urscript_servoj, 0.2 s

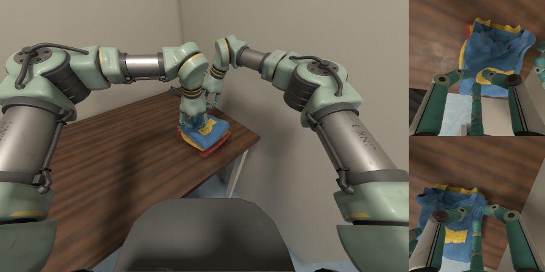R joints 103 9 -99 52 -94 86 -101, 666 -1 939, 16 31 -94, 48 -86 -20, 24, tips 0 -20 147, 17 10 147, -17 10 147. L joints 107 18 -96 97 -118 103 44, 522 36 937, 21 0 -98, 98 -5 21, 23, tips 0 20 147, 17 -10 146, -17 -10 147. Torso joints 247. Base. Head 0 45. Camera 108 0 1285, 70 0 -71, 0 -100 0
servoj([1.7892, 0.1508, -1.7276, 0.9097, -1.6414, 1.5023, -1.7547]) # right
rq_move(213) # right
set_thumb([0.000, -0.020, 0.147]) # right
set_index([0.017, 0.010, 0.147]) # right
set_middle([-0.017, 0.010, 0.147]) # right
servoj([1.8692, 0.3166, -1.6706, 1.6988, -2.0601, 1.7970, 0.7628]) # left
rq_move(213) # left
set_thumb([0.000, 0.020, 0.147]) # left
set_index([0.017, -0.010, 0.146]) # left
set_middle([-0.017, -0.010, 0.147]) # left
set_torso([0.247])
set_base([0.000, 0.000, 0.0000])
set_head([-0.0012, 0.7852])

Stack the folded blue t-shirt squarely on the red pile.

servoj([1.7937, 0.1532, -1.7353, 0.9101, -1.6386, 1.5233, -1.7548]) # right
rq_move(212) # right
set_index([0.018, 0.010, 0.147]) # right
servoj([1.8719, 0.3151, -1.6767, 1.6931, -2.0575, 1.7967, 0.7393]) # left
set_index([0.016, -0.010, 0.147]) # left
set_middle([-0.016, -0.010, 0.147]) # left
set_base([0.000, 0.000, 0.0002])
